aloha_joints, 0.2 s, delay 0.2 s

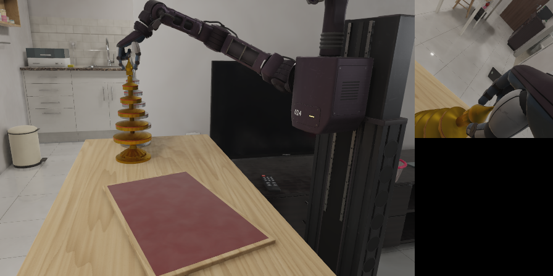R joints 130 50 -115 71 -85 71 -154, 590 -333 321, 0 0 -100, 99 -14 0, 18, tips 12 17 105, 14 57 105, 6 38 59, -8 35 53, -18 34 48. Torso joints 526. Base. Camera 764 721 372, -39 -88 -27, -92 40 2
[2.261, 0.874, -2.003, 1.237, -1.487, 1.241, -2.680, 0.22, 0.012, 0.017, 0.105, 0.014, 0.057, 0.105, 0.006, 0.038, 0.059, -0.008, 0.035, 0.053, -0.018, 0.034, 0.048, 0.526, 0.000, 0.000, 0.000]

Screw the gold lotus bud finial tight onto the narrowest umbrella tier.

[2.261, 0.875, -2.003, 1.236, -1.487, 1.241, -2.680, 0.02, 0.002, 0.030, 0.105, 0.024, 0.045, 0.105, 0.006, 0.038, 0.058, -0.008, 0.035, 0.052, -0.018, 0.034, 0.048, 0.526, 0.000, 0.000, 0.000]
